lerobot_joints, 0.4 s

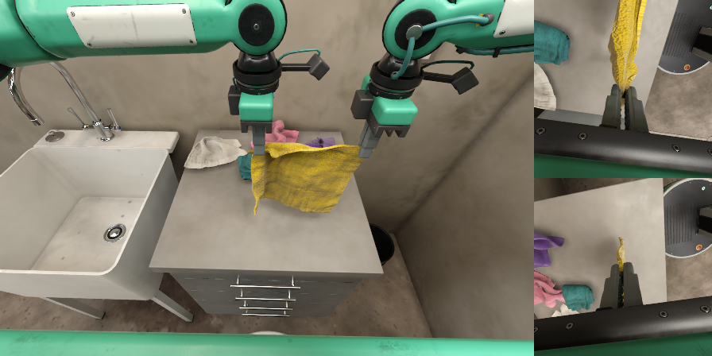R joints 141 39 -127 120 -56 74 -27, 464 -180 1166, 0 -1 -100, -100 1 0, 3. L joints 112 23 -91 110 112 -91 -4, 465 21 1171, 0 1 -100, -100 1 0, 6. Torso joints 668. Base. Camera 134 1 1456, 66 1 -75, 2 -100 0
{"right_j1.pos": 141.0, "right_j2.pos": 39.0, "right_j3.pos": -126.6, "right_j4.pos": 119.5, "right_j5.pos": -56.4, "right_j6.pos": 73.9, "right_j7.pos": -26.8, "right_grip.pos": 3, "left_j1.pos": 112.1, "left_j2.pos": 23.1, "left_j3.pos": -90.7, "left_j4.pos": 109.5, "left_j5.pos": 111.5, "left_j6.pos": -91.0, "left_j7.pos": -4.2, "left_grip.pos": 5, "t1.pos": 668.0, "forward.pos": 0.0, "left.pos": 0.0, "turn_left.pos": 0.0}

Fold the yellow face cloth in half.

{"right_j1.pos": 141.1, "right_j2.pos": 39.3, "right_j3.pos": -126.7, "right_j4.pos": 119.6, "right_j5.pos": -56.5, "right_j6.pos": 74.1, "right_j7.pos": -27.1, "right_grip.pos": 0, "left_j1.pos": 112.1, "left_j2.pos": 23.4, "left_j3.pos": -90.7, "left_j4.pos": 109.7, "left_j5.pos": 111.5, "left_j6.pos": -91.1, "left_j7.pos": -4.4, "left_grip.pos": 4, "t1.pos": 668.0, "forward.pos": 0.0, "left.pos": 0.0, "turn_left.pos": 0.0}
